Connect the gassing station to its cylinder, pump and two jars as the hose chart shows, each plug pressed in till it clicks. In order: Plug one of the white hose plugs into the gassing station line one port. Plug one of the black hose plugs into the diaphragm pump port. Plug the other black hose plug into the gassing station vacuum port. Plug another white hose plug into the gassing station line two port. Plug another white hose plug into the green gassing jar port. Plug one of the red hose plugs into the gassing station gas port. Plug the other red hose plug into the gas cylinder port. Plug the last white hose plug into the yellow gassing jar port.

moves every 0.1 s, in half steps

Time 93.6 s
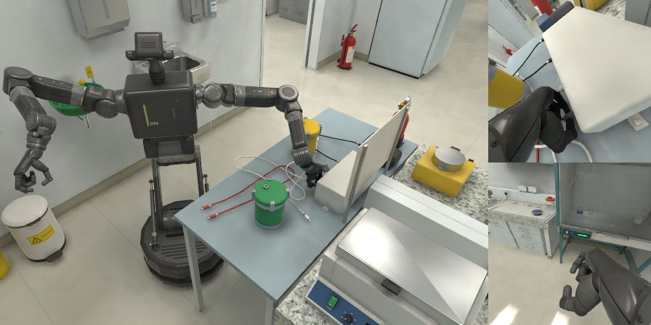C540 R333709456536585462428500431015t517526606i517568608m506543574r490540566l479539559e286662555 L581777531497599484434486426001t517465605i518442608m506455563r490457556l478458550e551701593

L505498492499494498500
hold
Lt504482490i505520486
L502500495
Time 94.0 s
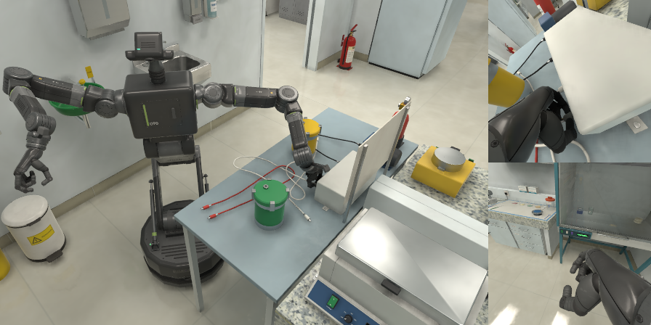C540 R332709457536585462428500431015t517526606i517568608m506543574r490540566l479539559e286662555 L582777531498599484435486425001t517465605i518442608m506455563r490457556l478458550e551702592

hold
hold
L504498492500498500500
L507498491500496500500
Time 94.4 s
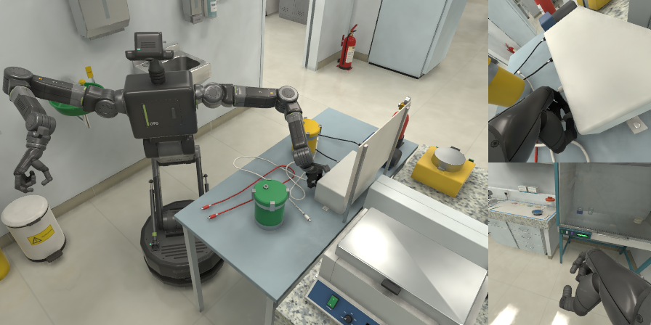C540 R332709457536585462428500431015t517526606i517568608m506543574r490540566l479539559e286662555 L582777530498599484436486425001t517465605i518442608m506455563r490457556l478458550e551702592

hold
hold
hold
L505498492
L507498491497498499500
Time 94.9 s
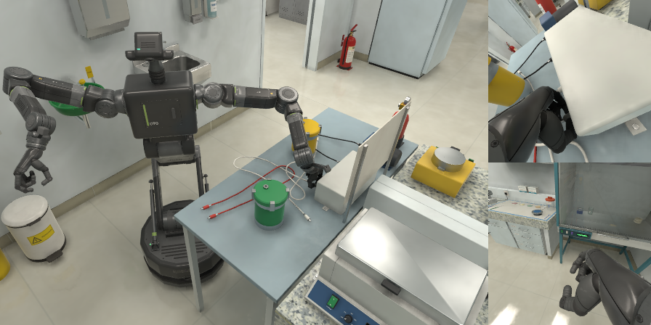C540 R332709457536585462428500431015t517526606i517568608m506543574r490540566l479539559e286662555 L582777530498599484436486424001t517465605i518442608m506455563r490457556l478458550e551703591

L510498488497496499500
L514498486499494498500
L513498484499494498500
L513498484497492499500
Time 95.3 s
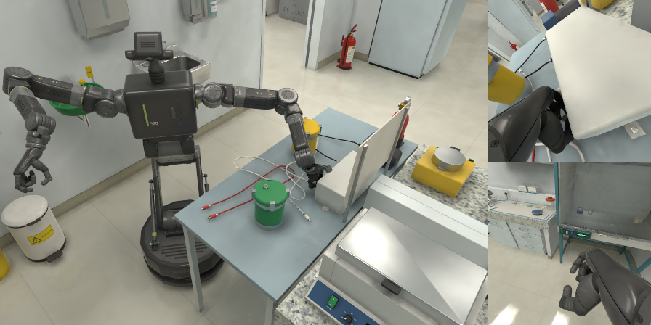C540 R332709457536585462428500431015t517526606i517568608m506543574r490540566l479539559e286662555 L583777530500599483439487422001t515464605i518442608m506455563r490457556l478458550e551704590

L513498483498490501500t505482488
L513496483501488502500
L510496481500488500500
L507498485500488500500
